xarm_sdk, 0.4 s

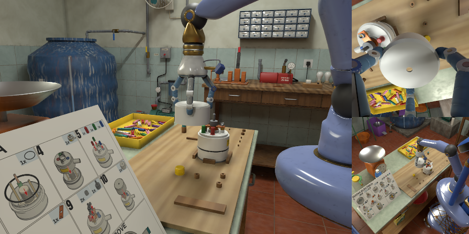R 449 211 209, 0 0 -100, 50 86 0, 98, tips 0 -59 147, 49 28 147, -48 27 147. Base. Camera 3 851 371, 60 -76 -25, -78 -62 1
arm.set_servo_cartesian([448.5, 210.5, 208.9, 180.0, 0.0, 149.7])
arm.set_gripper_position(588)
arm.move_thumb(0.0, -59.4, 146.8)
arm.move_index(49.2, 28.3, 146.7)
arm.move_middle(-48.0, 27.5, 146.7)
base.move(0.0, 0.0, 0.0)

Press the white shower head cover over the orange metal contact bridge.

arm.set_servo_cartesian([434.5, 120.0, 238.3, 180.6, 0.0, 149.6])
arm.set_gripper_position(501)
arm.move_thumb(0.0, -20.5, 140.0)
arm.move_index(-0.9, -0.6, 127.9)
arm.move_middle(0.9, -0.2, 127.8)
base.move(-0.1, 0.1, 0.0)
